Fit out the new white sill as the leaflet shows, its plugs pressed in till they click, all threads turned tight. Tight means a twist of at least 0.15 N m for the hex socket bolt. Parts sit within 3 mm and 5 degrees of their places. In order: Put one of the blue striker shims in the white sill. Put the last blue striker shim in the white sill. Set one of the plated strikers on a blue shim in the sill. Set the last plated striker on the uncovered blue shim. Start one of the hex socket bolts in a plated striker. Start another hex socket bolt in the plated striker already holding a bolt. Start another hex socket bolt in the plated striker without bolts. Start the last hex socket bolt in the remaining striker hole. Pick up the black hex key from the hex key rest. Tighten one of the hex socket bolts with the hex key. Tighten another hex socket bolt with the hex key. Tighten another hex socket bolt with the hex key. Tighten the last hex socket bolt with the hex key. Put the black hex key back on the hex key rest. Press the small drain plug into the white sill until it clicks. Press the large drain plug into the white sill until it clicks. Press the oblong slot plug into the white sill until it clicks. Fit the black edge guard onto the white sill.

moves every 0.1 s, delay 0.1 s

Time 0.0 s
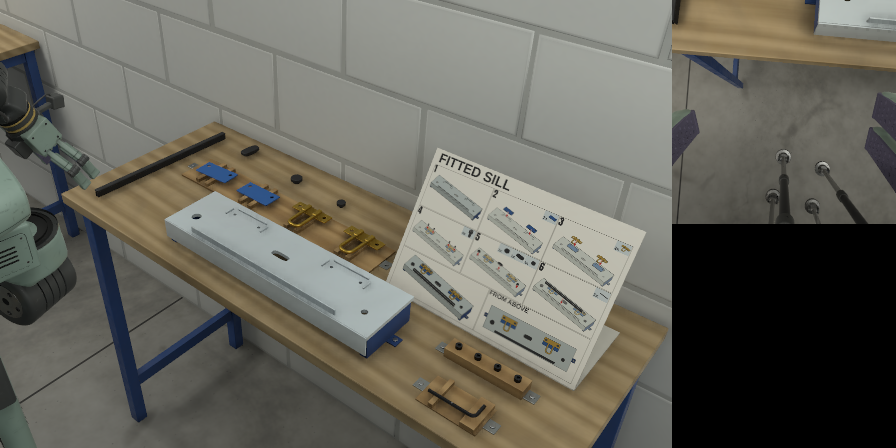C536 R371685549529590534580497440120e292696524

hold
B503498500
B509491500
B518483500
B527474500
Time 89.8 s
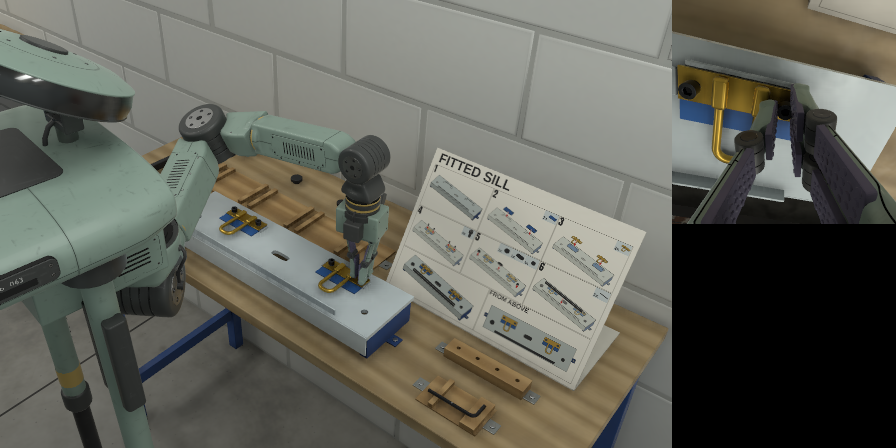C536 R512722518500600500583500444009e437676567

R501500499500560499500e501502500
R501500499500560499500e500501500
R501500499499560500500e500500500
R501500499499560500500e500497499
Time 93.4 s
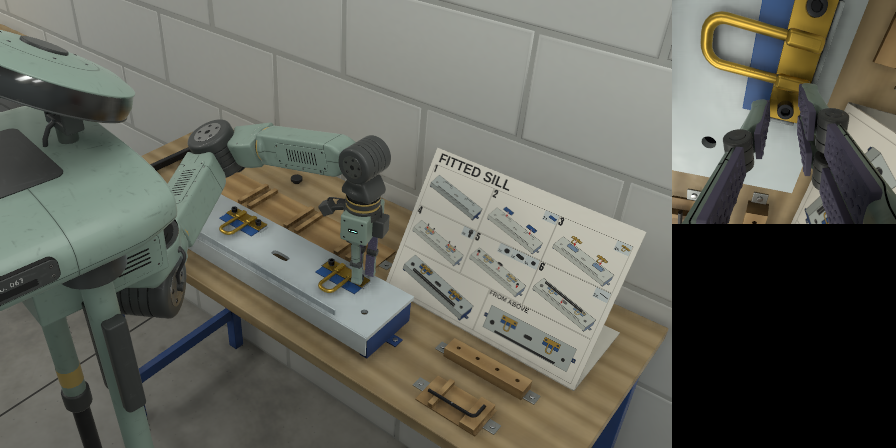C536 R512722517500600500544500590022e440684567

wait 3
R501490499500499499500
R501481497500496499503e500487498
R503482492499488497500e499483497
R505489486498478495500e500484496
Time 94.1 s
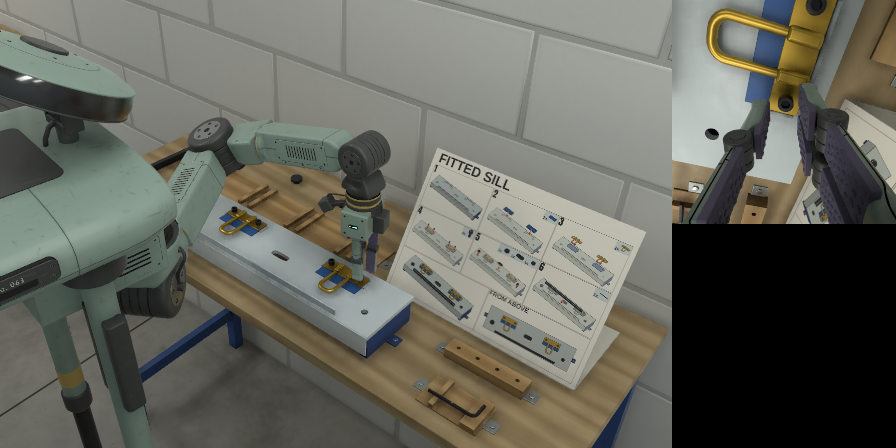C536 R512718517501600500542500591023e441682567

R509495477496465493500e500487497
R511498471494456491500
R512499468491451490500
R511500468489450490500
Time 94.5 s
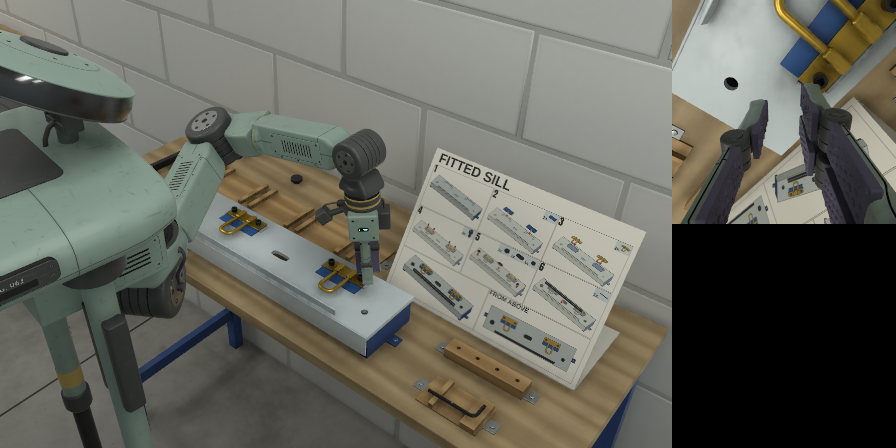C536 R515715508511599497498503600025e441675566

R512500467486450490500
R512500467484450490500
R512499468482452491500
R512499467480451492500e507488494
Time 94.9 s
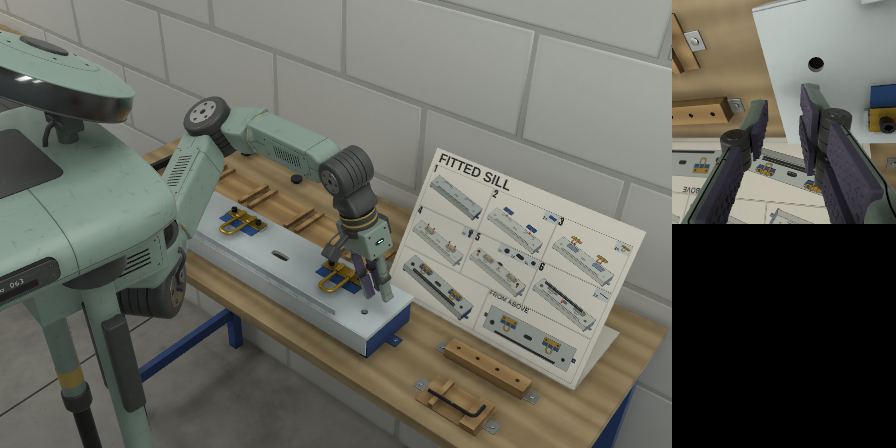C536 R520715495528596494436524573025e441669563

R512500467478453493500e515503498
R512500468476454493500e517504497
R512500468474455493500e516498494
R511499468473456493500e518497492
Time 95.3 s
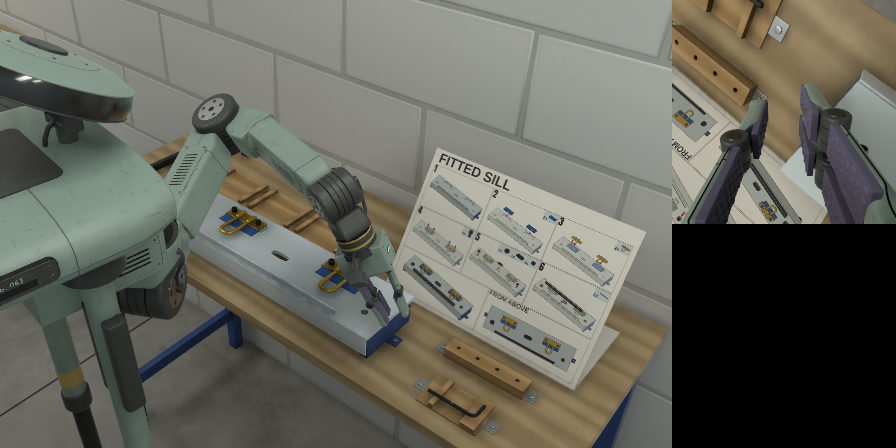C536 R525715481544589490411544507025e446667561

R511499468471457494500e527513494
R512502467470460494500e531516493
R512510467476470496500e534511488
R512519465483480497500
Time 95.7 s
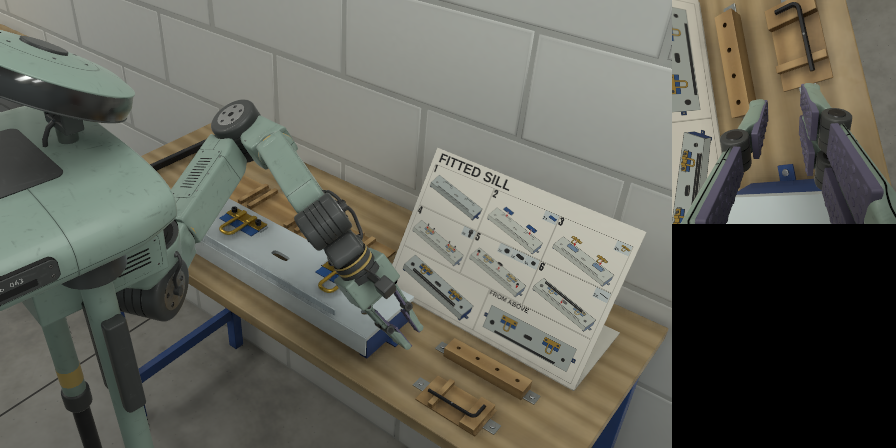C536 R530715468558580487431540439025e456669558

R509521472491490499500
R506519480
R503510491
R501504497
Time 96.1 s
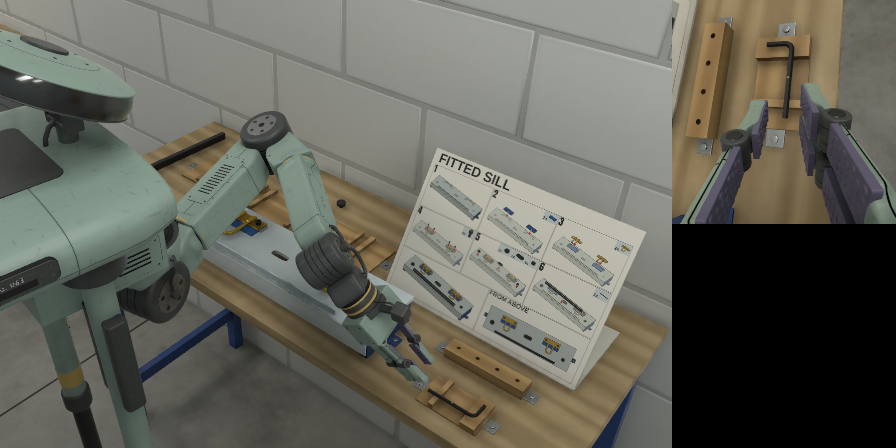C536 R533722456562577486445530422025e470672551

hold
R500500500
R501500500501500501500
R505502499502500506500
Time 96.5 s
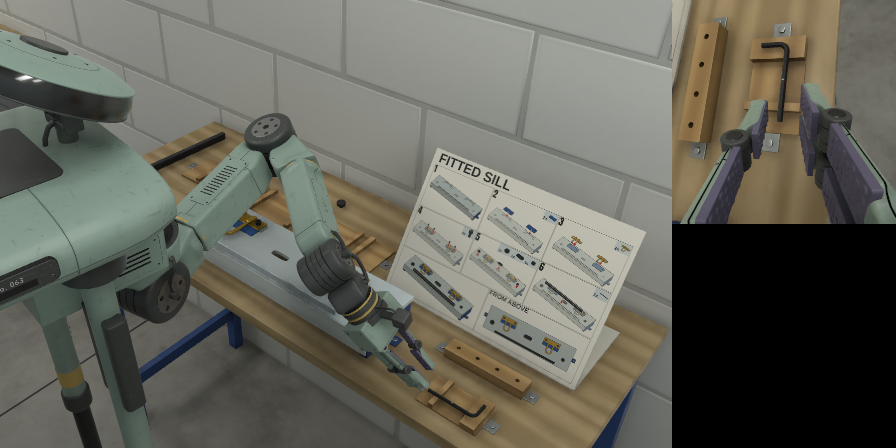C536 R534723455562577486445530422025e471672551

R510504497504499513500
R517507496508499523500
R521509494510499530500
R522509492511499533500
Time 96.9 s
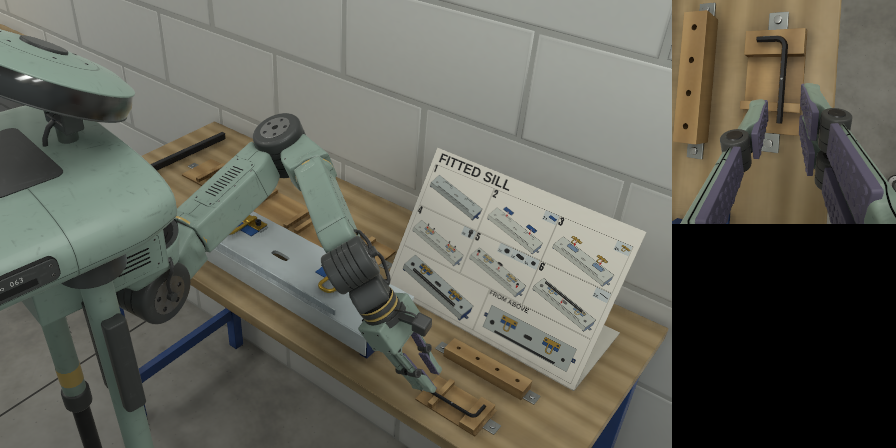C536 R537724454552585490442526423025e477669544

R522508492511499533500
R520507493510498530500
R517508495509498525500
R511514498506499518500
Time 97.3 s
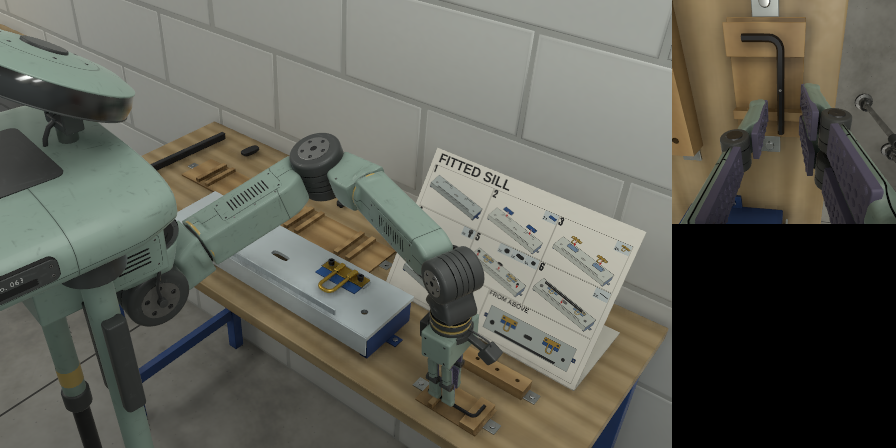C536 R546728451503600507435507425025e495669522

R505519501504500510500
R501520503502499504500
R499516502501499501475
R499509501
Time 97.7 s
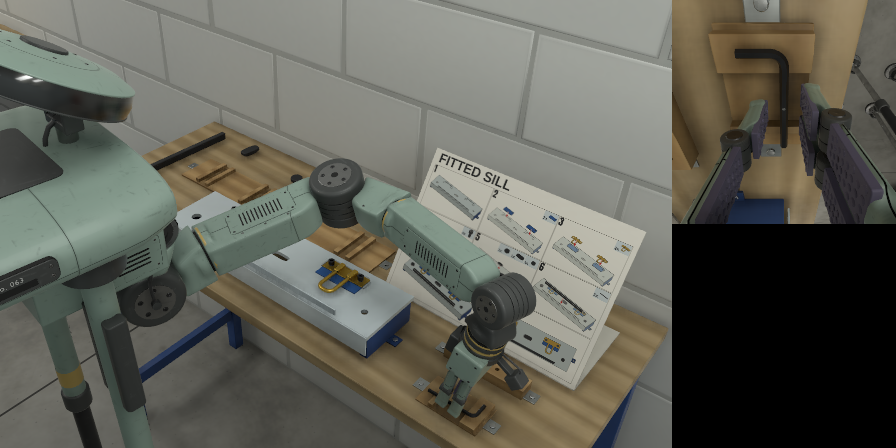C536 R549735451484598514435500424025e501675512

hold
hold
hold
R500500500
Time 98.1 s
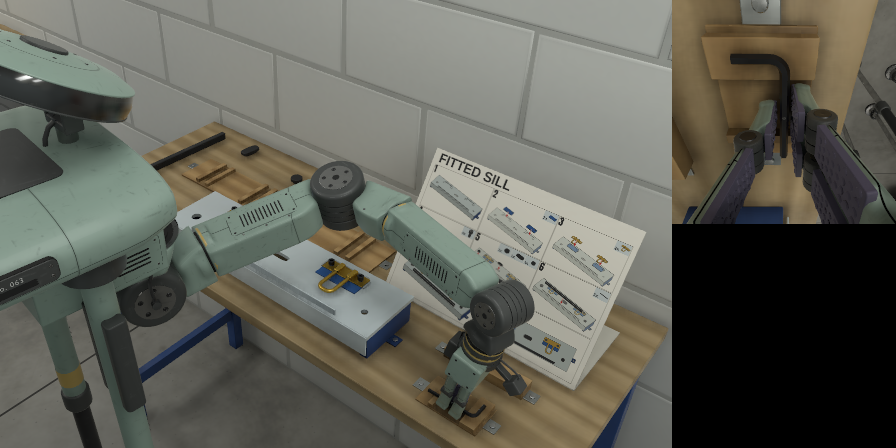C536 R549738451484598514435500424007e502676513

hold
hold
hold
hold
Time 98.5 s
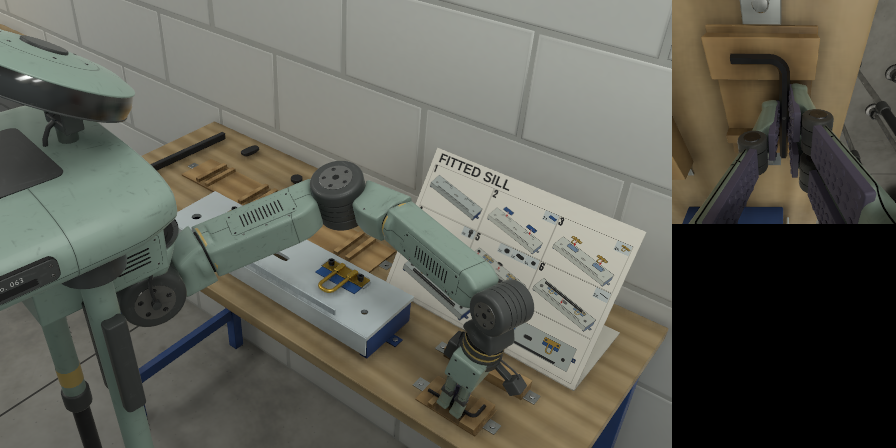C536 R549738451484598514435500424006e502676513

R499487501
R497475503
R490467512500500499500
R480467522500500499500
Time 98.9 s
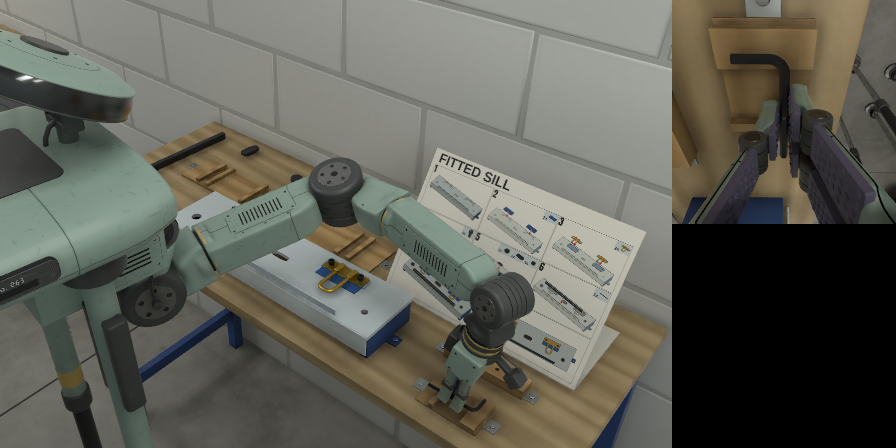C536 R548733452484598514435500424006e501673513

R470473535500499498500
R463480543500498498500e466489548
R459484547500498499500e459491551
R458484548500498499500
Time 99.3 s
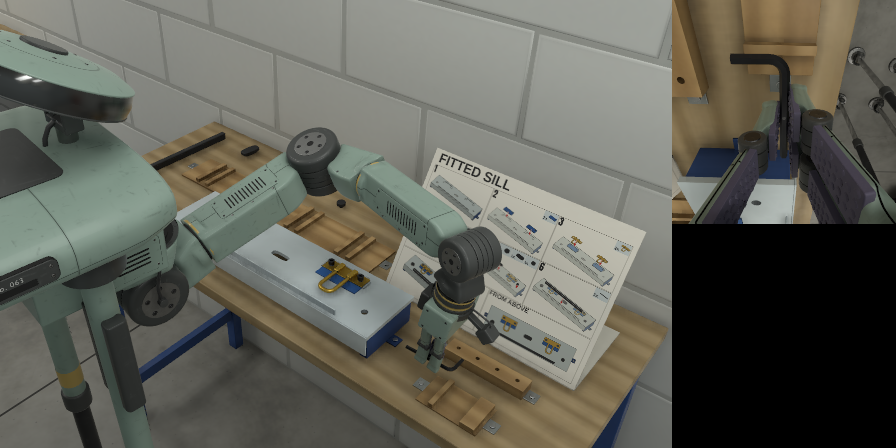C536 R537721465488598513436502423006e490666528

R457484547500499499500
R456484549500499499500
R457484549500498498500
R457484549500498498500
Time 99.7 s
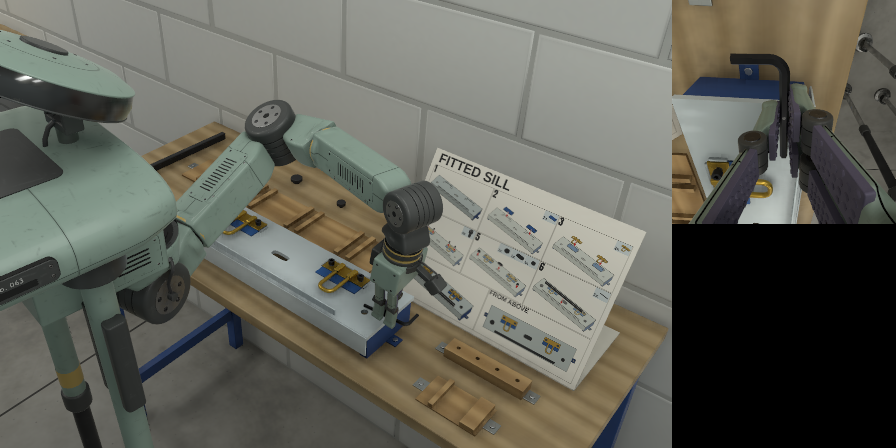C536 R520715484491599513437504422006e470662547

R457484548500498499500
R457484549500498499500
R457484548500498499500
R457484549500499498500e428502512
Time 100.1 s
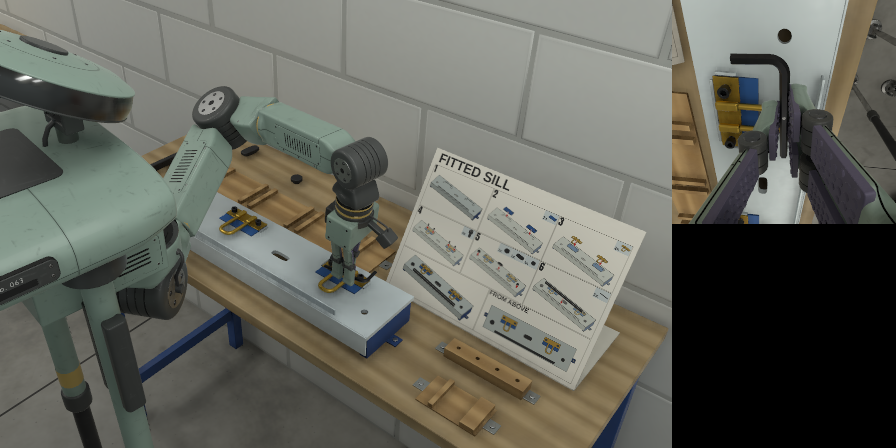C536 R502708504494599512440506420006e443663560

R457484549500499498500e423496503
R456483549500498498500e421495496
R457483549500498498500e423495488
R458484548500498498500e428498483
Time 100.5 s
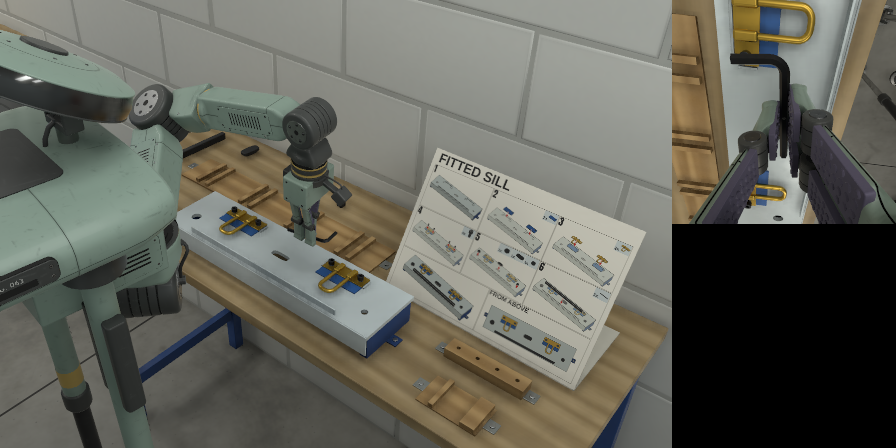C536 R484701525497599512442508419006e412663563

R458485548500498496500e429502477
R459487547500497493500e432507473
R460489547499495488500e431515468
R461492545498493483500e432522463
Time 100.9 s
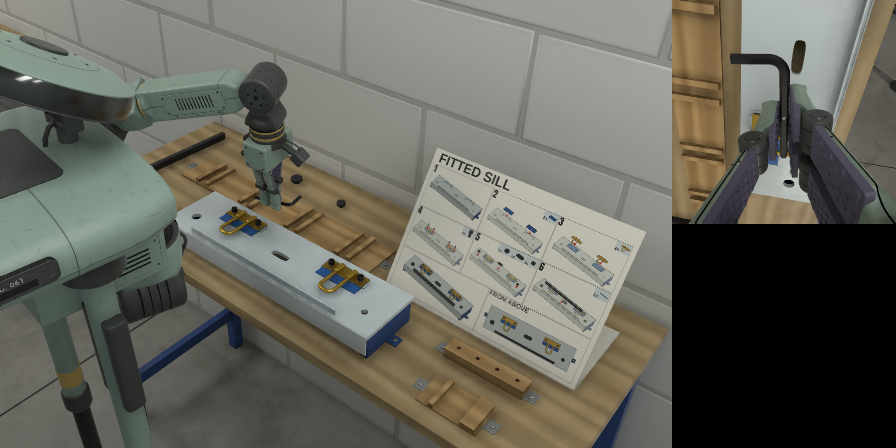C536 R467695544503599511445511417006e382664555

R466497540496492477500e438540466
R472501534495490473500
R477505529493489468500
R481508524491489465500
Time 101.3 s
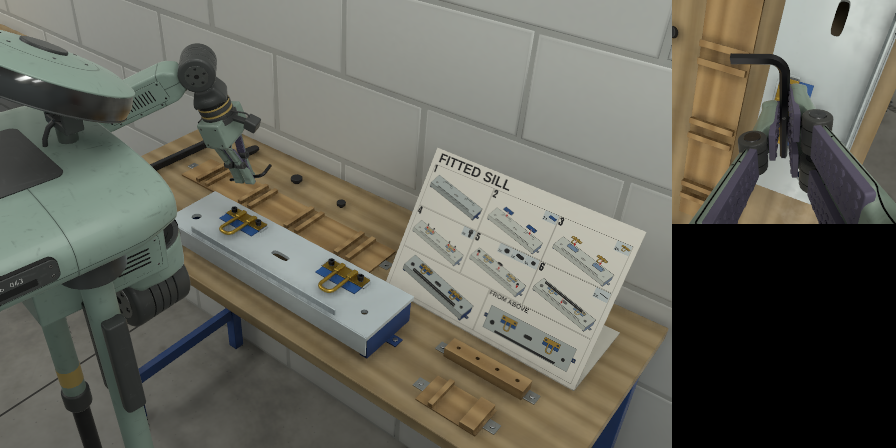C536 R454693560528596508457519412006e356681542

R486510519489490464500
R488512516487491463500
R489512514485492463500
R490511513485494464500
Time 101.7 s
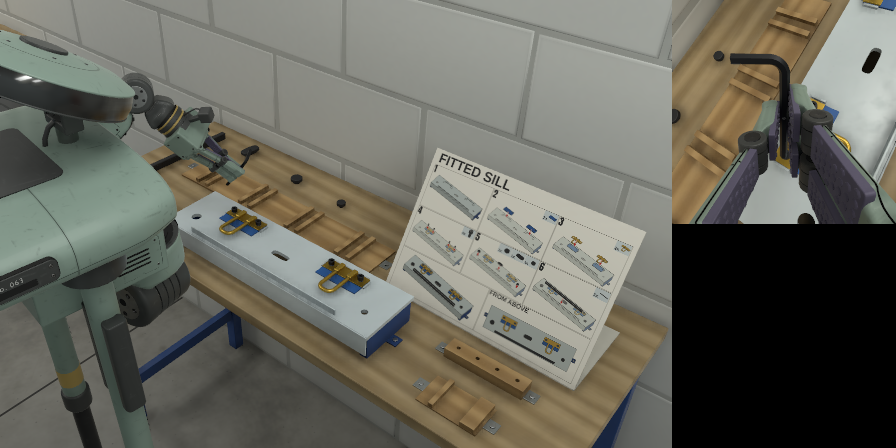C536 R446697570575566502485520403006e347718529

R491510511486496469500
R493510510488498475500
R496512506492499485500
R498514502496500494500
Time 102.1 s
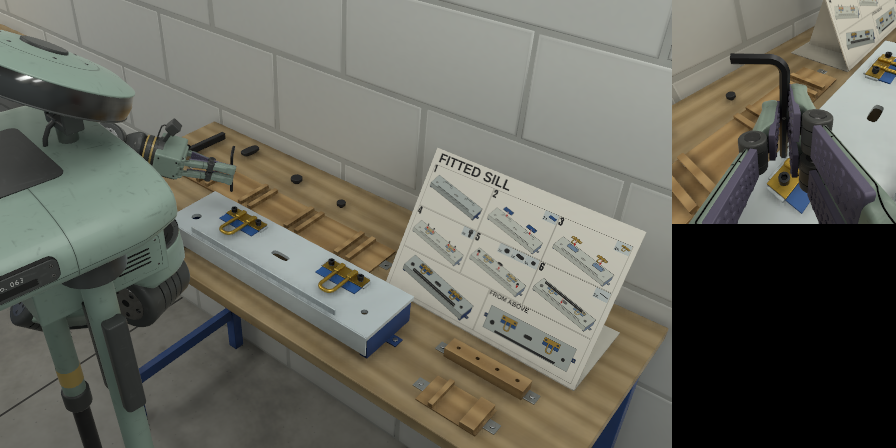C536 R442702575596527498497503400006e355748518

R499509500
R500504500500500500500
hold
hold
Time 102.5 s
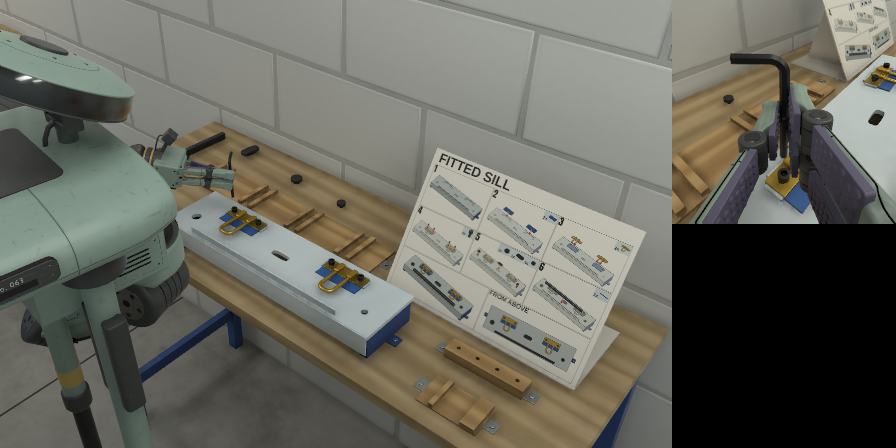C536 R442705576598521497497500400006e358754515

R500509499e501504494
R499518499e504511489
R499520500500499500500e506513489
R500516500
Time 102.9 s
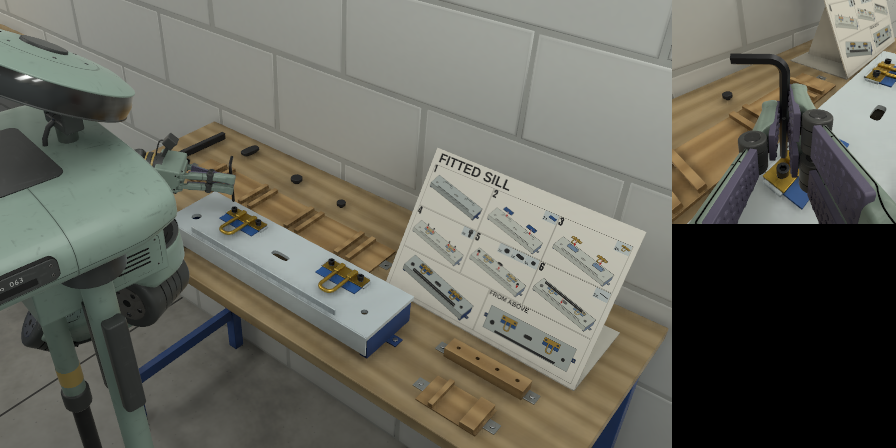C536 R442709575598521498498500400006e359756513

R500508500
R500503500
hold
hold
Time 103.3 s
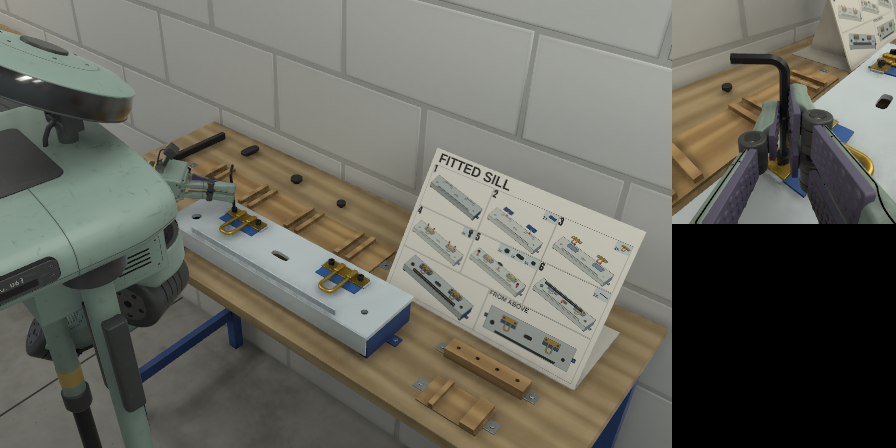C536 R442713575598521498498500400006e360759511

R500500500500500500523
hold
hold
hold
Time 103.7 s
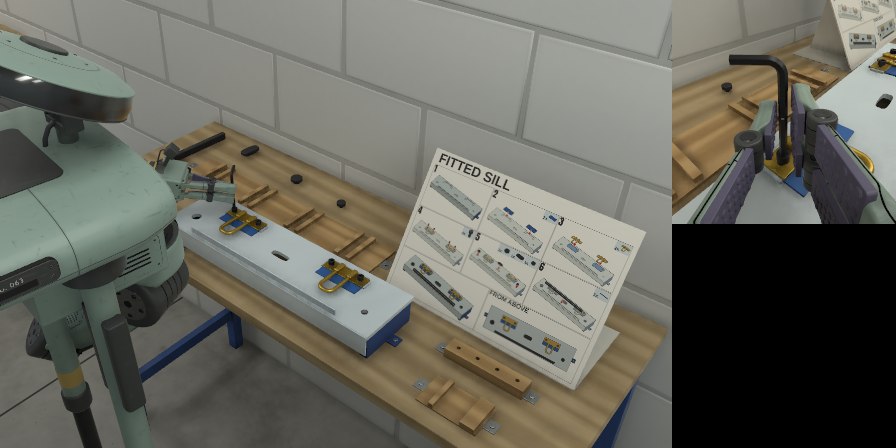C536 R442713575598521498498500400014e360759511

hold
hold
hold
hold
R488498500
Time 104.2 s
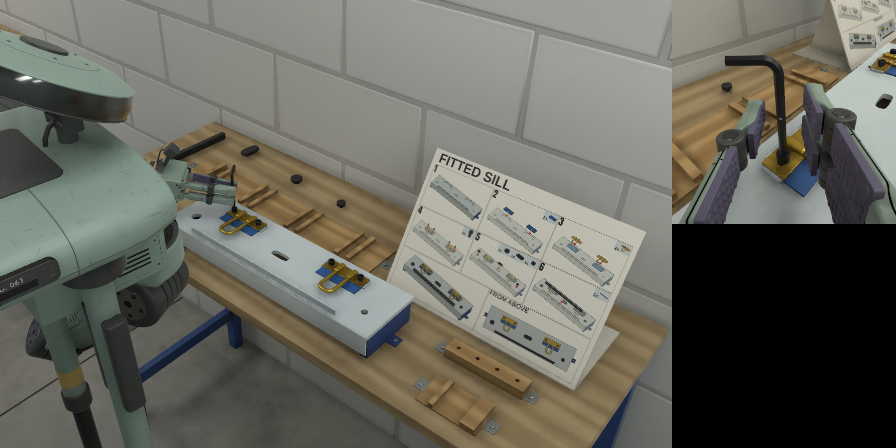C536 R442713575598521498498500400029e360759511

R477494500
R472484500
R477475500
R487468500502501502500
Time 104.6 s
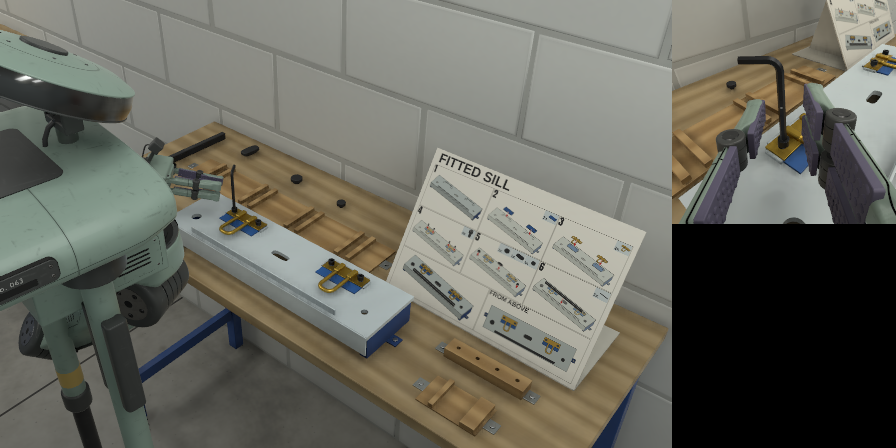C536 R435710576598521499499500400029e358757510

R498466500505502504500
R504473500512504510500
R507484500519506517500
R509494499525511523500e487453526
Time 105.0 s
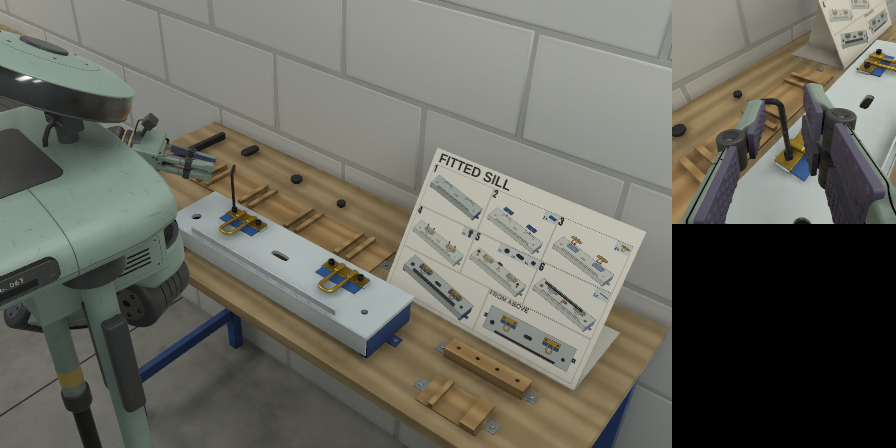C536 R432697576595531498494512401029e351745517

R511498499529515528500e490447529
R511500499530520530500e497443533
R511500499529523530500e504444533
R511499499526526530500e504434527
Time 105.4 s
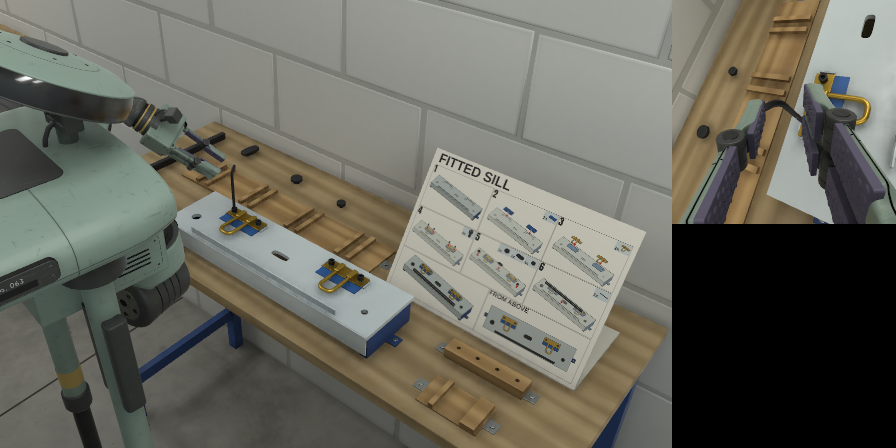C536 R436696575575566497461541418029e348724529

R510499499523528530500e503422519
R510499499519530530500e507411511
R510499499515532530500e515406505
R510498499511533530500e526409504
